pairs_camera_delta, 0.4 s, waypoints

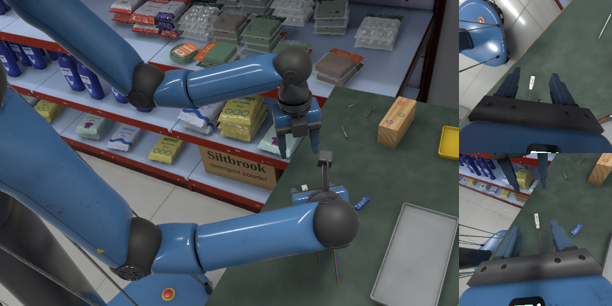R 167 81 903, 3 -11 99, 98 -17 -5, 60. L 156 -10 1006, 16 69 70, 98 -17 -5, 60. Camera 810, -16 -70 -70

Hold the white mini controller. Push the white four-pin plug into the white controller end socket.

done
